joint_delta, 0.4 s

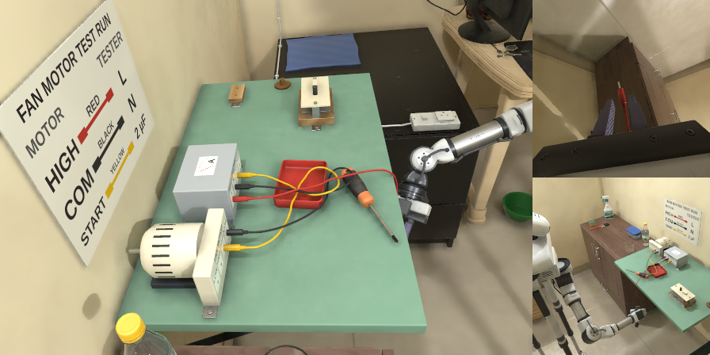R joints 84 57 -113 95 -79 48 108, 677 -21 614, 23 71 -67, -95 32 1, 24. Torso joints 612. Base. Camera 713 722 1485, 27 -71 -65, -96 -26 -11

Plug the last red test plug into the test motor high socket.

R486481493484493482496500 B500500500
